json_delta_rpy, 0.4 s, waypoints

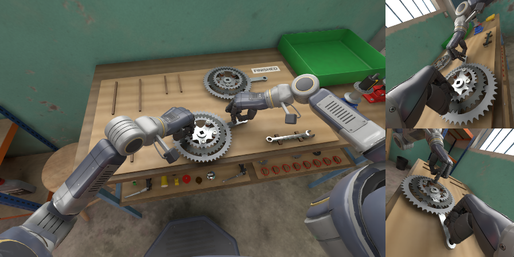R 456 -205 30, 4 34 -94, 37 87 33, 0, tips 21 44 81, 20 34 117, 6 44 74, -10 40 66, -23 39 60. L 413 -50 51, 14 -31 -94, -62 71 -33, 0, tips 21 -44 80, 17 -50 125, 6 -44 74, -10 -40 67, -22 -39 60. Base. Camera 101 -10 537, 55 -8 -83, -15 -99 0

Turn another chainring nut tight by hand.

{"right": {"position": {"x": 1.1, "y": -1.4, "z": -9.5}, "rotation": {"roll": -0.2, "pitch": -0.3, "yaw": 0.0}, "thumb": {"thumb_x": 0.0, "thumb_y": 0.1, "thumb_z": 0.1}, "index": {"index_x": -3.1, "index_y": 13.8, "index_z": 7.0}, "middle": {"middle_x": 0.0, "middle_y": 0.0, "middle_z": 0.4}, "ring": {"ring_x": 0.0, "ring_y": -0.3, "ring_z": 0.0}, "little": {"little_x": 0.2, "little_y": 0.0, "little_z": 0.4}}, "left": {"position": {"x": -15.5, "y": 17.8, "z": -0.9}, "rotation": {"roll": 0.0, "pitch": 0.2, "yaw": -0.2}, "thumb": {"thumb_x": 0.4, "thumb_y": -0.2, "thumb_z": 0.6}, "index": {"index_x": 0.3, "index_y": 1.6, "index_z": -0.7}, "middle": {"middle_x": 0.0, "middle_y": 0.0, "middle_z": -0.1}, "ring": {"ring_x": 0.0, "ring_y": 0.0, "ring_z": -0.1}, "little": {"little_x": 0.0, "little_y": 0.6, "little_z": 0.4}}, "base": {"forward": -0.2, "left": -0.2, "turn_left": 0.0}}
